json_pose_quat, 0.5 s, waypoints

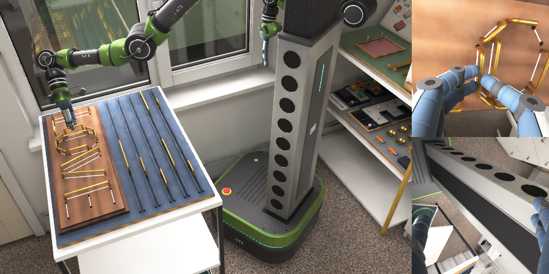R 67 -144 910, -65 27 -71, -76 -20 62, 126, tips 0 -75 146, 12 74 147, -12 74 147. L 490 615 857, -14 8 -99, -85 50 17, 1, tips 0 9 144, 12 -9 146, -12 -9 146. Base. Camera -614 1145 1754, 49 -56 -67, -78 -62 -5
{"right": {"position": [0.067, -0.144, 0.910], "rotation": [0.126, 0.686, -0.621, -0.358], "gripper": 0.126, "thumb": [0.000, -0.075, 0.146], "index": [0.012, 0.074, 0.147], "middle": [-0.012, 0.074, 0.147]}, "left": {"position": [0.490, 0.615, 0.857], "rotation": [0.041, 0.494, -0.865, -0.072], "gripper": 0.001, "thumb": [0.000, 0.009, 0.144], "index": [0.012, -0.009, 0.146], "middle": [-0.012, -0.009, 0.146]}, "base": [0.000, 0.000, 0.000]}

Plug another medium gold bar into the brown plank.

{"right": {"position": [0.066, -0.144, 0.910]}, "left": {"position": [0.491, 0.615, 0.849], "rotation": [0.041, 0.495, -0.865, -0.072], "gripper": 0.000, "thumb": [0.000, 0.000, 0.141], "index": [0.012, -0.001, 0.143], "middle": [-0.012, -0.001, 0.143]}}
